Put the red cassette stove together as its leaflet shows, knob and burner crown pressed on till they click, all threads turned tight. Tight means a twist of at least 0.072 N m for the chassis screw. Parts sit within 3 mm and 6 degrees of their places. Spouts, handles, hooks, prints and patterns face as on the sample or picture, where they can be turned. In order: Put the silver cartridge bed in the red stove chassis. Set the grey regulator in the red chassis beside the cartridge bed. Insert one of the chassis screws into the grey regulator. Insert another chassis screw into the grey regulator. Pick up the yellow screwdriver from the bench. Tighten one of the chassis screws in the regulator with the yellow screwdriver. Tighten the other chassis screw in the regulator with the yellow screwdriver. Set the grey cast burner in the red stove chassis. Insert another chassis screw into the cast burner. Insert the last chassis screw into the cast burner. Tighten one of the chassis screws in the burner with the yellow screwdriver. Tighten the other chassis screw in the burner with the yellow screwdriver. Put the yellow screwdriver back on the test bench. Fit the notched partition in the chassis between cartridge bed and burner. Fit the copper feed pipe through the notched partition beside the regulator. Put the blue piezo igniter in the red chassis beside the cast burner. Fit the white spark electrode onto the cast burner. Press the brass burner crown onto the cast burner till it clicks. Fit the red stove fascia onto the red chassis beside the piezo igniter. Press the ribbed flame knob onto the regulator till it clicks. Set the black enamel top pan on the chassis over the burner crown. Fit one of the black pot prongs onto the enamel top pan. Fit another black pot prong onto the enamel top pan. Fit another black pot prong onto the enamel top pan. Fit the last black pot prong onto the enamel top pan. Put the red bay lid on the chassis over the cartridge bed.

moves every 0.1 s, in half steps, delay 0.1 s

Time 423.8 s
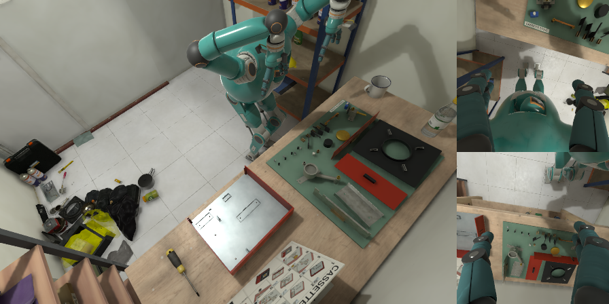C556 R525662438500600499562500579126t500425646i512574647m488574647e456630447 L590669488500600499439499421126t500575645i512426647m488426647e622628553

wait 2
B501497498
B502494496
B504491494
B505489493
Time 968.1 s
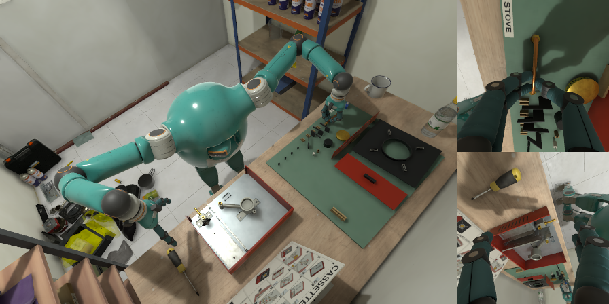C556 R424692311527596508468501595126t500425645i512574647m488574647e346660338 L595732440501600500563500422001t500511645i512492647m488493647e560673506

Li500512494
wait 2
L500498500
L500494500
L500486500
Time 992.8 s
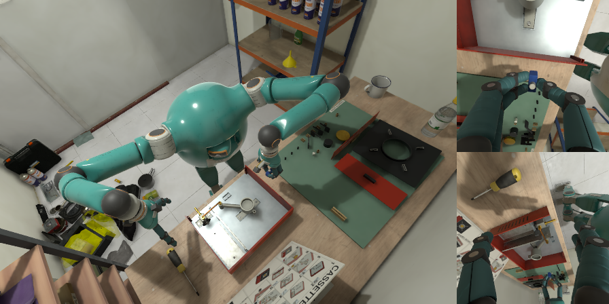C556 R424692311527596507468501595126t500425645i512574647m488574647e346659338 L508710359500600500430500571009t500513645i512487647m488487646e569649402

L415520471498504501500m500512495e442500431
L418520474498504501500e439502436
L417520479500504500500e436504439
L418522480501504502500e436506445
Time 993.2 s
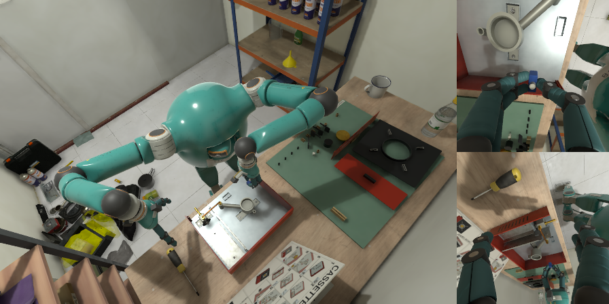C556 R424692311527596508468501595126t500425645i512574647m488574647e346659338 L489714354501600500432500573009t500513645i512487647m488487646e555649387

L418526480499504503500e431504451
L419528482498504501500e433508455
L431534487498504501500
L446542490
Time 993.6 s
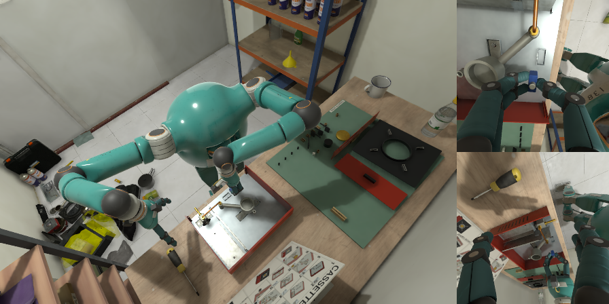C556 R424692311527596508468501595126t500425645i512574647m488574647e346660338 L474719350500600500434500575009t500513645i512487647m488487646e544650379

L468538493
L487530498
L496516499
hold
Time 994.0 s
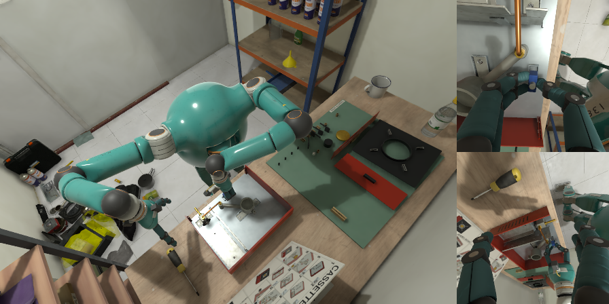C556 R424692311527596508468501595126t500425645i512574647m488574647e346659338 L467727349500600500434500576009t500513645i512487647m488487646e537655373

hold
hold
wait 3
L500508500499498498500
L498516501499496496500
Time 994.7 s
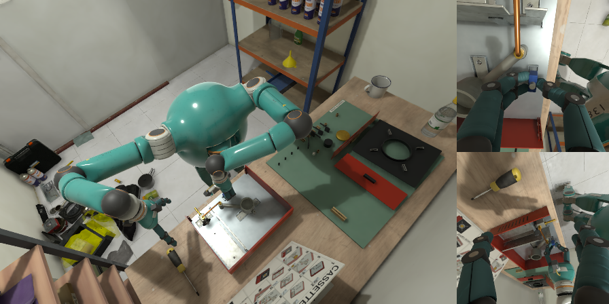C556 R424692311527596508468501595126t500425645i512574647m488574647e346659339 L467728349500600499434500575009t500513645i512487647m488487646e537655373

L498520501
L500518500498498501500
L500516500498498501500
L500516500
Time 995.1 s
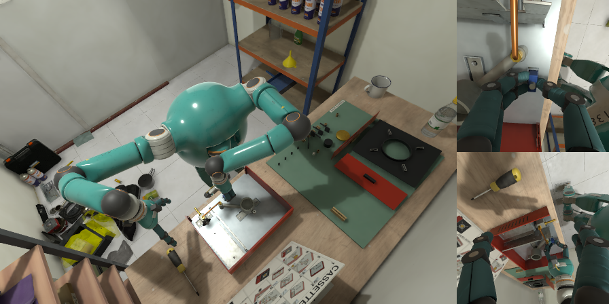C556 R424692311527596508468501595126t500425645i512574647m488574647e346659339 L467732349501600498433502574008t500513645i512487647m488487646e536657372

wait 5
Lt500492497i500507498m500506498
Lt500501500i500501500m500501500
Lt500502500i500499500m500499500
Lt500502500i500497500m500497500
Lt500503500i500496500m500496500
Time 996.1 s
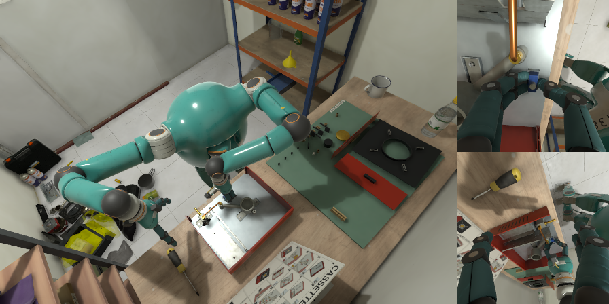C556 R424692311527596508468501595126t500425645i512574647m488574647e346659338 L467733349501600498433502574013t500515645i512486647m488485646e536657372

Lt500504500i500494500m500495500
Lt500504500i500496500m500497500
hold
hold
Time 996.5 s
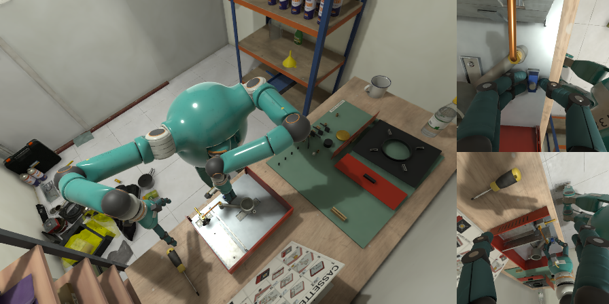C556 R424692311527596508468501595126t500425645i512574647m488574647e346659339 L467733349501600498433502574022t500520646i512481647m488481646e536657372

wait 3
L500498500
L500490500
L500482500
L502474499
L502478499
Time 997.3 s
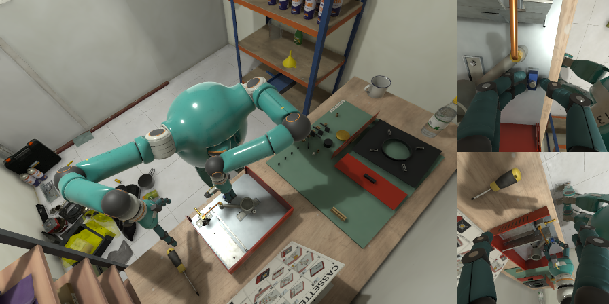C556 R424692311527596508468501595126t500425645i512574647m488574647e346659339 L467730349501600498433502574022t500520646i512481647m488481646e536655373

L500490500
hold
hold
L504488501t500498499i500503499m500501500
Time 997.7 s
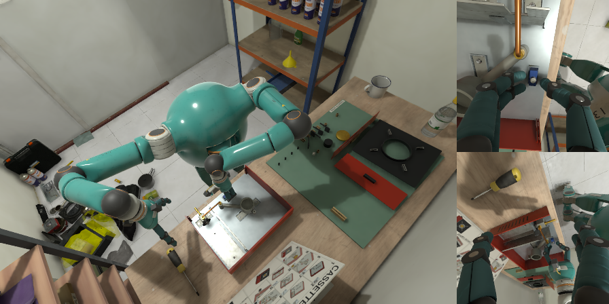C556 R424692311527596508468501595126t500425645i512574647m488574647e346659339 L467728349501600498433502574022t500520646i512481647m488481646e536655373

L511476503t500493498i500507498m500505499
L530466507t500497499i500503499m500502499
L552460510t500493498i500506498m500506498e548476533
L575460516502502499500t500502501i500498501m500499501e567480543
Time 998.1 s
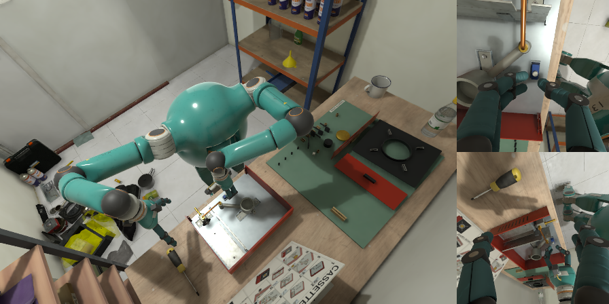C556 R423692311527596508468501595126t500425645i512574647m488574647e346660338 L472722350501600498433502574014t500516644i512485646m488484646e542651377

L591464521e581488554
L599470527e586492565
L602476530502502499500t500502501e584496571
L601480532e580500577
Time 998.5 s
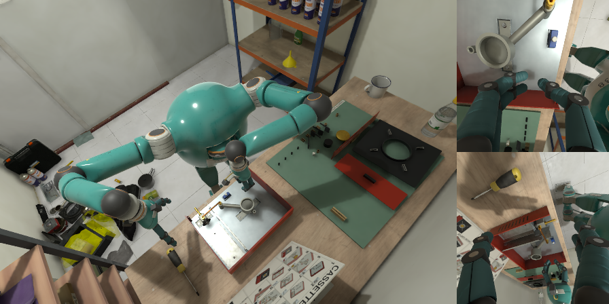C556 R424692311527596508468501595126t500425645i512574647m488574647e346660338 L492715355501600498433502575016t500517645i512484647m488483647e560649391

L598482535500502500500e574500585
L596488538e566508586
L597492540502502499500e558510588
L596498542e551512591
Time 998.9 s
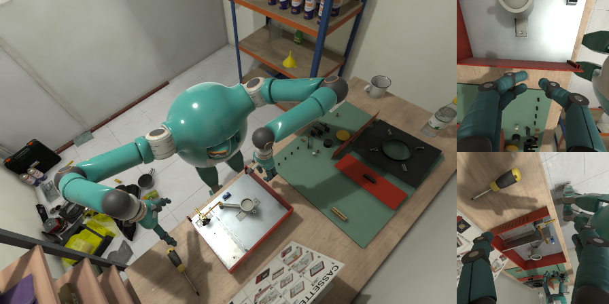C556 R424692311527596508468501595126t500425645i512574647m488574647e346660339 L514711363500600498434502576017t500518646i512484647m488483647e576650411

L593504546502502499500e546516596
L591510548e539518601
L593514552
L589518555502502499500
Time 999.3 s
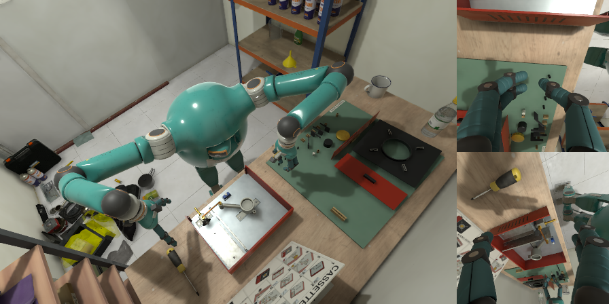C556 R424692311527596508468501595126t500425645i512574647m488574647e346660339 L532712372500600499435501576017t500518646i512484647m488483647e583653427

L588522558
L586528558
L582532558500502500500
L573532556
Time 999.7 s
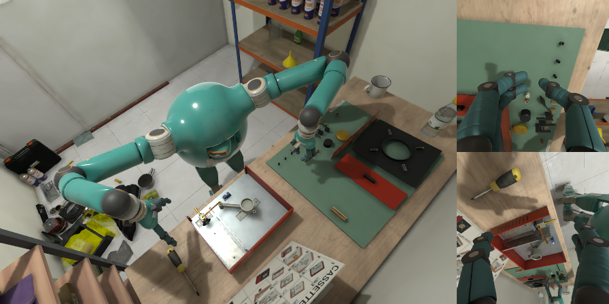C556 R424692311527596508468501595126t500425645i512574647m488574647e346660339 L554718386500600500436501577017t500518646i512484647m488483647e586660457

L560530548
L542524533502500499500
L525516517
L511508507
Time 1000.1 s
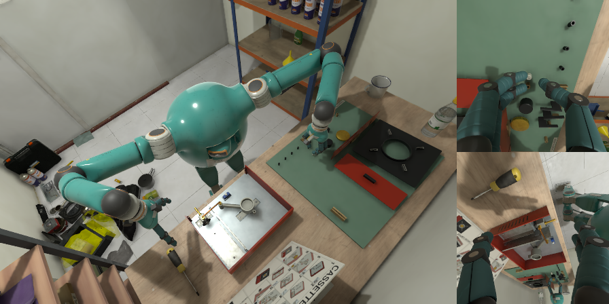C556 R424692311527596508468501595126t500425645i512574647m488574647e346660339 L565724395500600500437500577017t500518646i512484647m488483647e584661467

hold
hold
hold
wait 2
L499512498
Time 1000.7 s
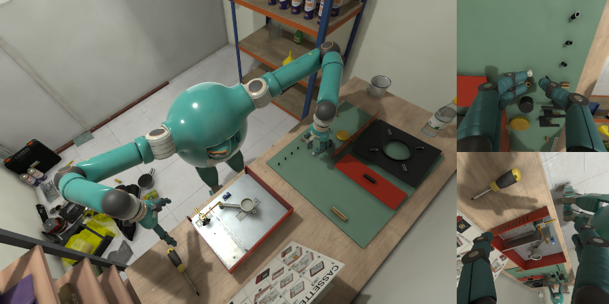C556 R424692311527596508468501595126t500425645i512574647m488574647e346660338 L566725396500600500437500577017t500518646i512484647m488483647e583661468

L499526498500502500500
L499534498
L499536498498500501500
L500528500
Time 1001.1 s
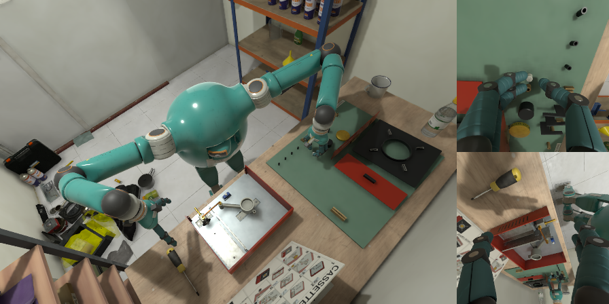C556 R424692311527596508468501595126t500425645i512574647m488574647e346660338 L566731395500600500437500578017t500518646i512484647m488483647e584662467

L501516502
L500506500
hold
hold
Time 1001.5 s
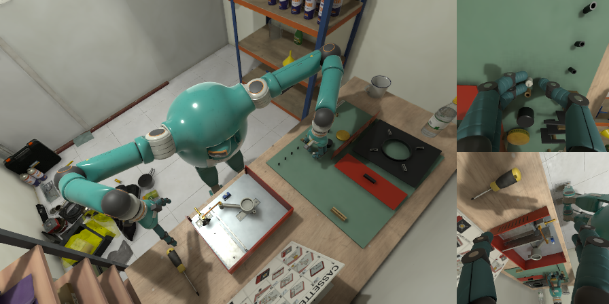C556 R424692311527596508468501595126t500425645i512574647m488574647e346660338 L566734395500600500437500578017t500518646i512484647m488483647e584662467

hold
Lt500495500i500505500m500505500
hold
Lt500495500i500505500m500506500
Lt500495500i500505500m500506500
Lt500495500i500505500m500506500
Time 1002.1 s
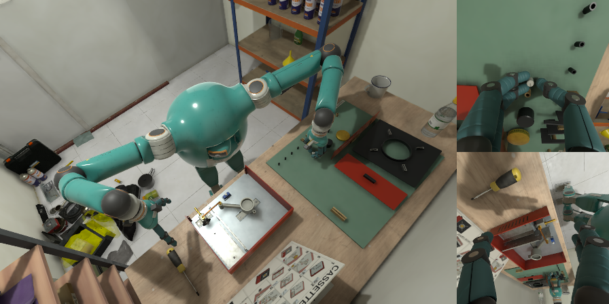C556 R424692311527596508468501595126t500425645i512574647m488574647e346660338 L566733395500600499437500578007t500513646i512488647m488488647e584662467

Lt500495500i500505500m500506500
Lt500499499i500501499m500502499
Lt500496498i500504498m500503498
Lt500494497i500505498
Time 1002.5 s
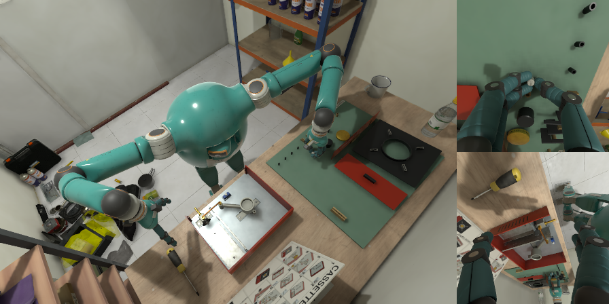C556 R424692311527596508468501595126t500425645i512574647m488574647e346660338 L566733395500600499437500578002t500510646i512491647m488492647e584662467

Li500505498
hold
Lm500503499
Li500505498
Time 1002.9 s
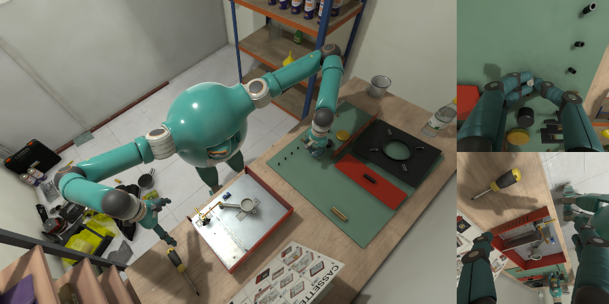C556 R424692311527596508468501595126t500425645i512574647m488574647e346660338 L566733395500600499437500578000t500509645i512491647m488493646e584662467

hold
hold
L500498500
L500494500
L502488499
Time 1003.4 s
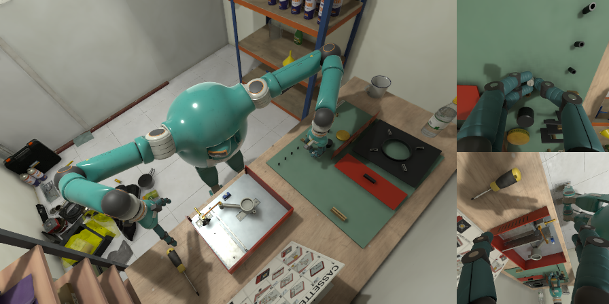C556 R424692311527596508468501595126t500425645i512574647m488574647e346660338 L566733395500600500437500578000t500509645i512491647m488493646e584662467

L502482499
L500476500
L497474499
L494478494500498500500
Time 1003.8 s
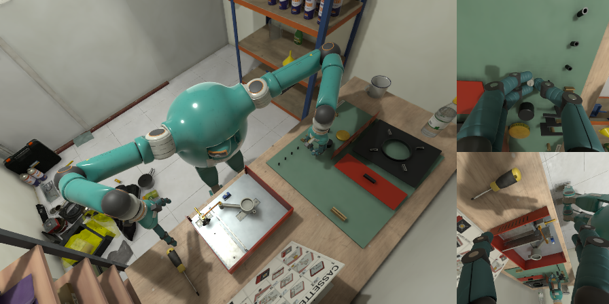C556 R424692311527596508468501595126t500425645i512574647m488574647e346660338 L566728395500600499437501578000t500509645i512491647m488493646e584662468

L485480486500494500500
L469472468502486499500
L452464450502478499500e513488431
L438464438500472500500e509482413
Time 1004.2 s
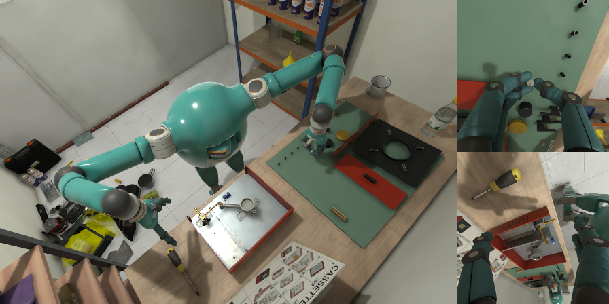C556 R424692311527596508468501595126t500425645i512574647m488574647e346660338 L560722389500600500430500571000t500509645i512491647m488493646e586660458

L430464432500470500500e504478402
L427468431500470500500
L428472429500468500500
L428476429500468500500
